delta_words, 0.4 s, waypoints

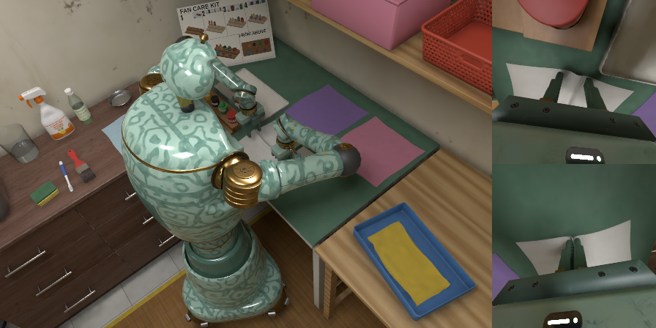R -14 1216 928, -2 100 2, -82 0 -58, 2. L -145 1223 1111, 2 100 -3, 82 0 58, 41. Base. Camera 1237, -11 79 61, 99 14 0

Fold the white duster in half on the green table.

R right 0 close 1 L right 1 down 3 tipaway 0 close 8 B500500500
